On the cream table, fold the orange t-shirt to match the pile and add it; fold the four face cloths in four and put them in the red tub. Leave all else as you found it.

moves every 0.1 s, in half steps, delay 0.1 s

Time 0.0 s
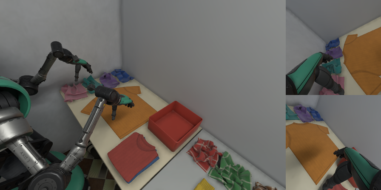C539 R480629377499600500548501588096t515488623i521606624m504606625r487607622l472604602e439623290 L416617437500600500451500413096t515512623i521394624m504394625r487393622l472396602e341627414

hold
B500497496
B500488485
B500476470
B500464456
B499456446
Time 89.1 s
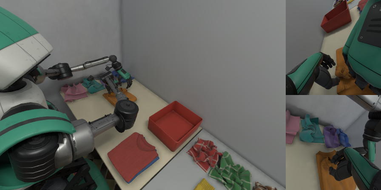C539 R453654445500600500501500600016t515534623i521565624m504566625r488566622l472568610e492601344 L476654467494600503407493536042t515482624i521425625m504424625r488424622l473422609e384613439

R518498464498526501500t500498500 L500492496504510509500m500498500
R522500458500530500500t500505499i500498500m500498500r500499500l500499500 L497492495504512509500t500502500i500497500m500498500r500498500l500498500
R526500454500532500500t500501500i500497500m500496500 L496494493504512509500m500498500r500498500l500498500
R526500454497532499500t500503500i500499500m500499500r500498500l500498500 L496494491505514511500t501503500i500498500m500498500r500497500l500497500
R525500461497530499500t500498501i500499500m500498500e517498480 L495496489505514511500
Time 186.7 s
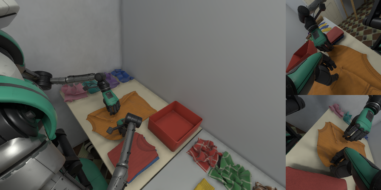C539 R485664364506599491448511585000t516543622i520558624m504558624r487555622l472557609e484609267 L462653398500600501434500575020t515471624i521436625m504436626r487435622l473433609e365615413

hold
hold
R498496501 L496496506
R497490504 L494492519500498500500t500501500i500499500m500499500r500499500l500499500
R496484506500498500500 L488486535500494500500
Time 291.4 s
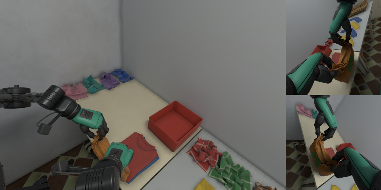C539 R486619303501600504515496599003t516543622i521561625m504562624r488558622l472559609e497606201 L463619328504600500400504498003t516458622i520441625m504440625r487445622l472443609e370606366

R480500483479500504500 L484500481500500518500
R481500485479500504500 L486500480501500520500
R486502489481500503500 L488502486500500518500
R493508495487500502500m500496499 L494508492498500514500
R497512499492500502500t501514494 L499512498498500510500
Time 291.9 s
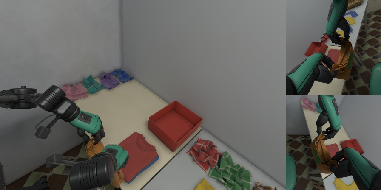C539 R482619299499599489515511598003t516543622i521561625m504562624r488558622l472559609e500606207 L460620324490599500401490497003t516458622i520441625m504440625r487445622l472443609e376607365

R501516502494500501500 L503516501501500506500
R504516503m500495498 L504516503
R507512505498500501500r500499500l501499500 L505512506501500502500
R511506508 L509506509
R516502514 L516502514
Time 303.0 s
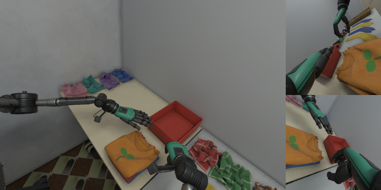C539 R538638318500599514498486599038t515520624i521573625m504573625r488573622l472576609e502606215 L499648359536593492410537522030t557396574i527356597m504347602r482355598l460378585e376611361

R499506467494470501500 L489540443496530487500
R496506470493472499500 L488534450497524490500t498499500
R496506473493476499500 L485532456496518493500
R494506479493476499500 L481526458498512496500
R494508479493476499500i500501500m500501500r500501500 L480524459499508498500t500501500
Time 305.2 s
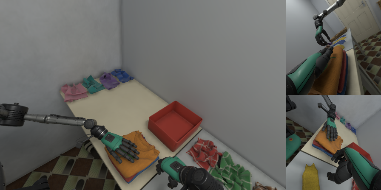C539 R534644303500600500445500584040t515519624i521575625m504575625r487575622l472577609e505602216 L487665330541588478422547542030t555396574i527356597m504347602r482355598l460378585e367620351

L504510494
L504510494
L504510494
L502510495
L502510495
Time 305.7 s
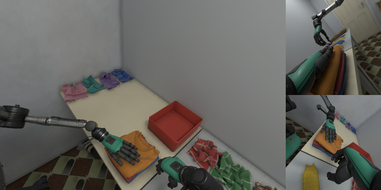C539 R534644303500600500445500584040t515519624i521575625m504575625r487575622l472577609e505602216 L488668329541588478423547543030t555396574i527356597m504347602r482355598l460378585e368621350

L503512496
L501512497
L500512500
L500512500
L500512500
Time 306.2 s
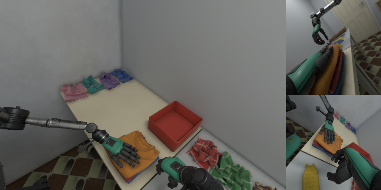C539 R534644303500600500445500584040t515519624i521575625m504575625r487575622l472577609e505602216 L488671329542588478423547543030t555396574i527356597m504347602r482355598l460378585e369622348

L500512500
L498512501
L498512501
L500512500
L500514500
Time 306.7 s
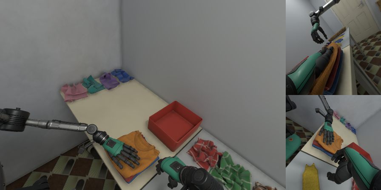C539 R534644303500600500445500584040t515519624i521575625m504575625r487575622l472577609e505602216 L488674329542588478423547543030t555396574i527356596m505346601r482355598l460378585e369623347

L500514500i500501501
L500514500
L500516500m500501502
L500500500500500500500i499502502
hold
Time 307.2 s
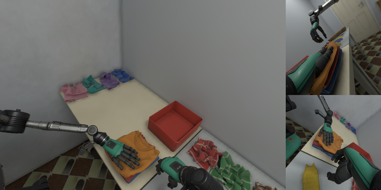C539 R533644303500600500445500584040t515519624i521575625m504575625r487575622l472577609e505602216 L488675328542588477423548542031t555396574i527356595m505345601r483355597l460377585e370624346

Li499502503
L500502500t500500501i500502502m499500500
Lm499500499
Li500502502
Lm500501500
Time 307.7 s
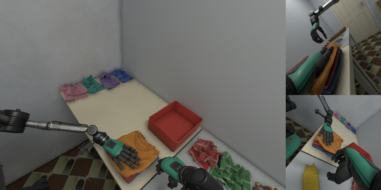C539 R534644303500600500445500584040t515519624i521575625m504575625r487575622l472577609e505602216 L488675328542588477423548542030t556396575i526357597m504346601r483355597l460377585e370624346

Lt501501500m500502501
Lm500501501
Lt501500500
Li501502502m501500501
hold
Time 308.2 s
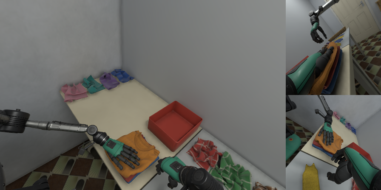C539 R534644303500600500445500584040t515519624i521575625m504575625r487575622l472577609e505602216 L488675328542588477423548542030t557397575i527357597m504347601r483355597l460377585e370624346

Lt499500500
hold
L498498501501500502500t499500500i500501502
L500490500
L501480502502500504500
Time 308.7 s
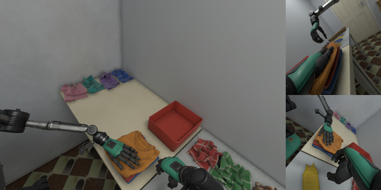C539 R534644303500600500445500584040t515519624i521575625m504575625r487575622l472577609e505602216 L488674328542588478423547542030t555396574i527357597m505347602r483355597l460377585e369623347

L504470503503500505500
L505466502501500506500
L505468502501500506500i500499499
L509478504502500504500i500499498
L514486511502502504500i500499498
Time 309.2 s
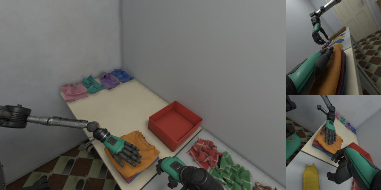C539 R534644303500600500445500584040t515519624i521575625m504575625r487575622l472577609e505602216 L489668329538590479421543543030t555396575i527357598m505347602r483355597l460377585e370621351

L525494519
L534496528501502502500i500501500
L542498535501502502500i500501500
L548496539501502502500i500501500
L548498539501502502500i500495494
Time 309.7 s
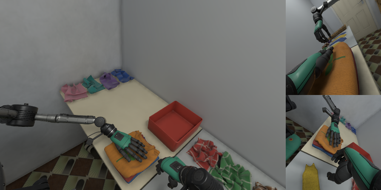C539 R534644303500600500445500584040t515519624i521575625m504575625r487575622l472577609e505602216 L498667336535591479421541545027t555396575i526362604m505347602r483355597l460377585e381619352

L546498538503502501500
L538500530503502501500
L527498522
L515498513i500501500
L507498505500500500500
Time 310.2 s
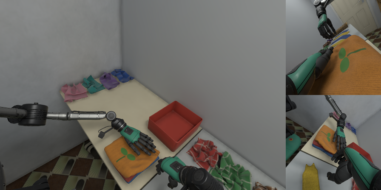C539 R534644303500600500445500584040t515519624i521575625m504575625r487575622l472577609e505602216 L506667343534592479421540547028t555396575i526359601m505347602r483355597l460377585e392617351

hold
Li501495494
hold
L496498502
L487490506501502502500
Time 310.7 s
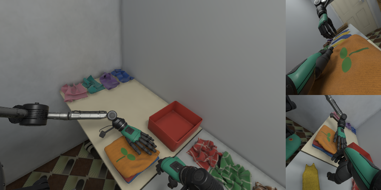C539 R534644303500600500445500584040t515519624i521575625m504575625r487575622l472577609e505602216 L506667343534592479421540547028t555396575i527359601m505347602r483355597l460377585e392617351

L473478513502504504500
L455464522505504506500i500501500
L438454529506506508500i500497496
L430456530507508510500e444472544
L430462530505510511500
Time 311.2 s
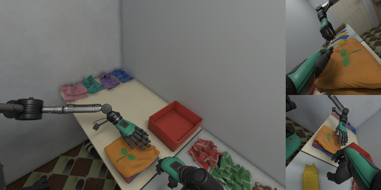C539 R534644303500600500445500584040t515519624i521575625m504575625r487575622l472577609e505602216 L495658349529594482421534552028t555396575i526360601m505347602r483355597l460377585e381613359

L434474528505510511500
L435484526504510509500i500501500
L431490523505512511500i500497496
L427490523507512510500
L427490523508514512500
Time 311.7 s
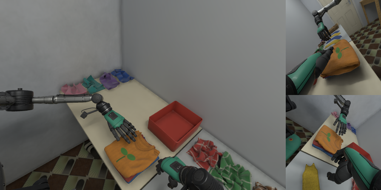C539 R534644303500600500445500584040t515519624i521575625m504575625r487575622l472577609e505602216 L477654356519597485424524560028t555396575i526360601m505347602r483355597l460377585e369608365

L428492522508514512500
L436494520507512510500
L445496519506510508500i500501500
L460496513504508507500i501497497
L472496507503506505500
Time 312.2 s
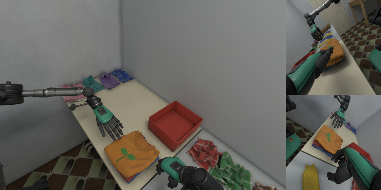C539 R534644303500600500445500584040t515519624i521575625m504575625r487575622l472577609e505602216 L461653361511599490429515569028t555396575i526361602m505347602r483355597l460377585e360602368

hold
L496500500i500500499
L500500500i500500499
Li500500499
Li500497496
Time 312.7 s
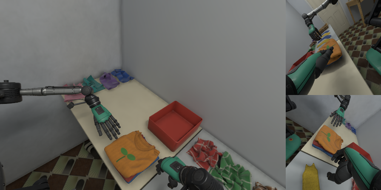C539 R534644303500600500445500584040t515519624i521575625m504575625r487575622l472577609e505602216 L460653361510599490429514570028t555396575i526360602m505347602r483355597l460377585e359602368

Lt503502501i500498497
Lt519519512i498506506m499506506r500502502
Lt522547530i497519516m499517514r502511511l502503504
Lt500576544i496524517m499533520r503521518l504506507
Lt457590540i497523514m500536516r504531520l508512512
Lt442571521i498516508m500526509r503519511l509513512
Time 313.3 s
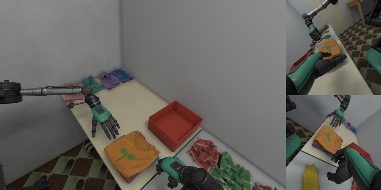C539 R534644303500600500445500584040t515519624i521575625m504575625r487575622l472577609e505602216 L460653361510599490429514570071t563469619i522387621m504379623r485376615l465384592e359602368

Lt458541505m500515503r502515506
Lt482519497r501508503l503504504
Lt491508498m500503500l502504503
R498502501 L500502500t494502499i500502501m500502500r500505501l501504503
R496506502 L498506501m500502500
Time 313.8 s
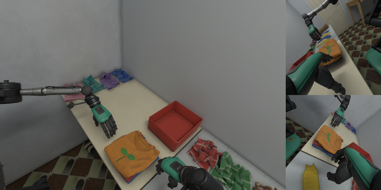C539 R534644303500600500445500584040t515519624i521575625m504575625r487575622l472577609e505602216 L460653361510599490429514570096t517512623i521394624m504394625r487393622l472395602e359602368

R495516503500498500500 L496512502501502502500t498496501i500504501m500505500r500505500l501503502
R492524506500496500500 L493518504503504501500t499496501i500502501m500499500
R489530510500494500500 L493522504503504501500t500489502i500504501m500501500r500506500l500504502
R489534510500494500500 L492526502503504501500t500496500i500503500m500502499r500501500l500501501
R489534510500494500500 L494524501t500496500i500505500m500509500r500504500l500502501
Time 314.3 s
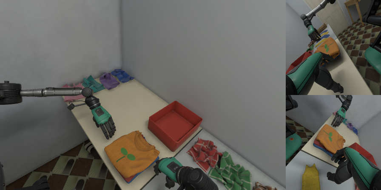C539 R532651305500600500442500582040t515519624i521575625m504575625r487575622l472577609e504604218 L458657362509599492431512572089t515502625i521400626m504397625r488400622l472400605e359603367

R490534507 L495522503501502502500t500498500i500504500m500505500r500504500l500502501
R490528507500498500500 L496518502t500496500i500504500m500506500l500504502
R492526506500498500500 L500514500t500496500i500504500m500505500r500504500l500505502
R495522507 L503512496t500497500i500504500m500505500r500504500l500505502
R494524505500498500500 L504512496t500496500i500504500m500505500r500504500
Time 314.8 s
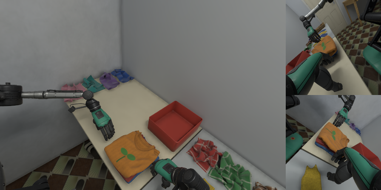C539 R530658307500600500440500580040t515519624i521575625m504575625r487575622l472577609e502606220 L458662362508599492432511572077t515499625i521407626m504406625r488406622l472407608e360604366

R494522505500498500500 L505512493t500496500i500504500m500505500r500504500l500504502
R496520504 L505510493i500504500m500505500r500504500
R497516504 L505508493t500496500i500504500m500505500r500505500l500504501
R496512502 L503506496t500499500i500500499m500501500r500505500
R498506501 Lt500493500i500503500m500502500r500503500
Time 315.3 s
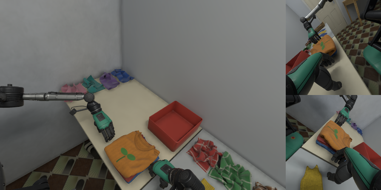C539 R529663308500600500440500580040t515519624i521575625m504575625r487575622l472577609e501608222 L459664361508599492432511572066t515494625i521413625m504413625r488413622l473415610e361605366

L502500499t500499500i500502500l500497499
R500500500 Lt500496500i500504500m500502500
Lt500501500i500501500m500501500l501500500
Ll500501500
Ll499500500
R498498501 L501500497l499499500
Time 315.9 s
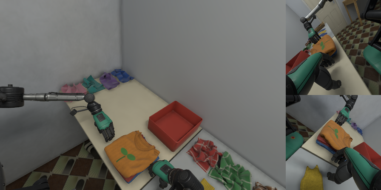C539 R529663308500600500440500580040t515519624i521575625m504575625r487575622l472577609e501608222 L459665361508599492432511572061t515491625i521415625m504415625r488414622l474417611e362606365

R497500504 L503500496
R496500504 L505500493l500499499
R495500507500498500500 L507500492l500499499
R493498508 L510500488l500496499
R491498509 L511498486501500502500l499495499
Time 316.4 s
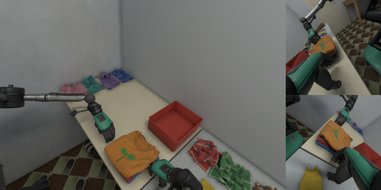C539 R528663309500600500439500579040t515519624i521575625m504575625r487575622l472577609e501608223 L461665359508599492432511572062t515491625i521415625m504415625r488414622l473416610e363606365

R491498509 L513498485e511498504
R492500511 L514498484
R492500511 L514500484l500500499
R491500509 L513500485l500500499
R491498509 L511500486l500500499
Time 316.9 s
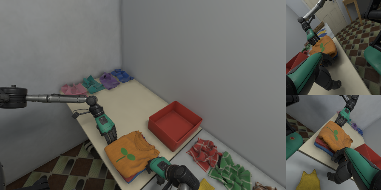C539 R526663312500600500439500579040t515519624i521575625m504575625r487575622l472577609e500609224 L464665355507599492432510572062t515491625i521415625m504415625r488414622l473416611e365607365

R493500508 L508500489l499495498
R496500506501500497500 L507500492502500499500
R497500504 L504500496
L503498496
hold
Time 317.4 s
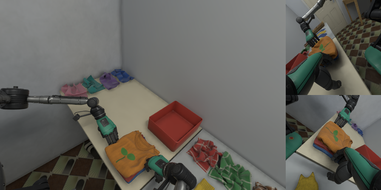C539 R524663313501600500439500579040t515519624i521575625m504574625r487575622l472577609e500609225 L466665353507600493432510572062t515491625i521415625m504415625r488414622l473416611e366607365

Lm500499500
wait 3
R503498496m500501500 L496500504
R506498490 L493498508
R513496485499500503500 L487496513498500501500
R513494482 L484494517
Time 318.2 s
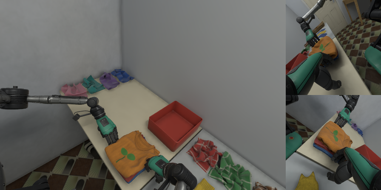C539 R525663312501600500439500579041t515519624i521575625m504575625r487575622l472577609e500609224 L465664354507599493432510572062t515491625i521415625m504414625r488414622l473416610e365607365

R515490481 L481494521
R513488482 L483490520i500501500r500502500
R511484486500504500500 L485486519500496500500m500501500r500501500
R508480489500508500500 L487480520500492500500t500499500i500502500m500502500r500502500
R506470490500516500500 L489472519500484500500t500495500i500503500l499500499
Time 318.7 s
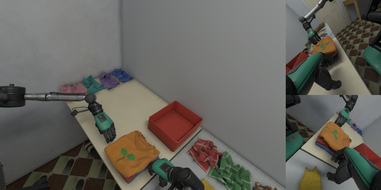C539 R528660308500600500440500580041t515519624i521575625m504575625r487575622l472577609e501607221 L461662359507599492430510571061t515491625i521415625m504414625r488415622l473416610e361604366

R504462489500524500500 L490462521500476500500t500499500i500502500m500502500r500502500l499496499
R501454488500530500500 L491454522500470500500t500498500i500502500r500502500l499500499
R501450488500532500500 L493448526501466502500t500492499i500505500m500504500r500504500l499501498
R501446488500536500500 L495444525501462502500t500497500i500503500m500504500l500499499
R501446488500536500500 L496444524501460502500t500495500i500503500m500502500r500505500l500502498
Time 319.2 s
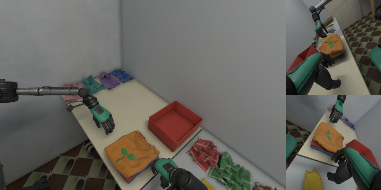C539 R529650306500600500460500592041t515519624i521575625m504575625r487575622l472577609e501605211 L459652365508600495416510553051t515485624i521420625m504418625r488419622l473418611e353598369

R500448491500536500500 L495446522500460500500t500499500i500502500m500502500r500502500l500497499
R500452491501534502500e504480467 L497450521500464500500m500501500r500504500l500504500
R500456491501532502500 L498454519500468500500t500492499i500505500m500503500l500504500
R501462493500526500500 L499460516500472500500t500498500i500502500m500504500
R500472496498520501500 L499472512501478502500t500496500i500502500m500502500
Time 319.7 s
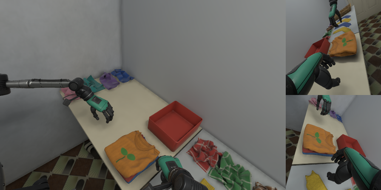C539 R529637303500600500489500599041t515519624i521575625m504575625r487575622l472577609e502601203 L458639370509600497403509524042t515480624i521425625m504422625r488424622l473421609e347591370

R499482498500512500500 L499482507501486502500t500503500m500502500l500501500
R499492498500506500500 L501490502500494500500t500502500
L501496502
hold
hold
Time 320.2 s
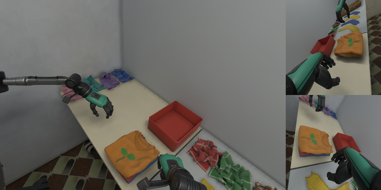C539 R529634303500600500497500600041t515519624i521575625m504575625r487575622l472577609e502600202 L458636372509600498402509515041t515481624i521425625m504424625r488424622l473422609e347590370

hold
R500498500 L501500497
L504500491502500499500
L513502480504498498500e510522493
L522502471504496498500e516546483
R500500500 L526500467504492496500e521566470
L526496471505484493500e522580454
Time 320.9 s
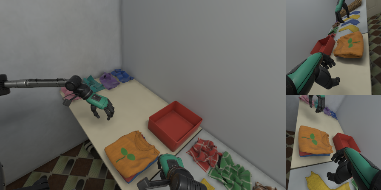C539 R529634303500600500497500600041t515519624i521575625m504575625r487575622l472577609e502601202 L461636368510600500401510514041t515481624i521425625m504424625r488424622l473422609e350598367

L520494481504472491500e520590437
L507492501502458490500e515594419
L485496523499444494500e510592403
L459504543498434496500e505584393
L434514555496428500500e499570386
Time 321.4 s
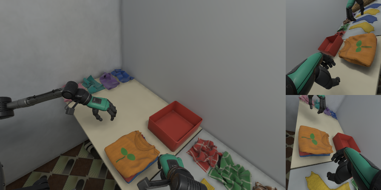C539 R529634303500600500497500600041t515519624i521575625m504575625r487575622l472577609e502601202 L463635368515599506403516481041t515481624i521425625m504424625r488424622l473422609e353620347

L413522559493426504500e496554388
L404528554492430506500e497538399
L407530542494440510500e497526417
L425524528496454509500e497516439
L453514514499472507500e498506465
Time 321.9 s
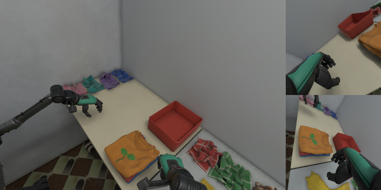C539 R529634303500600500497500600041t515519624i521575625m504575625r487575622l472577609e502601202 L441641381508599506429510430041t515481624i521425625m504424625r488424622l473422609e351630323

hold
L496500502
hold
hold
hold
B502503500
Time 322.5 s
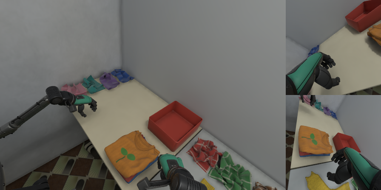C539 R529634303500600500497500600041t515519624i521575625m504575625r487575622l472577609e502600202 L437642382506600507435509424041t515481624i521425625m504424625r488424622l473422609e351630322

B506512500
B511525500
B516537500
B521547499
B525555499
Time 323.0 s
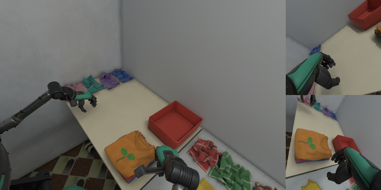C539 R525634316500600500497500600041t515519624i521575625m504575625r487575622l472577609e498600216 L433642396505600507435509424041t515481624i521425625m504424625r488424622l473422609e347630336

B527561499
B528562500
B528561500
B526556500
B522550499
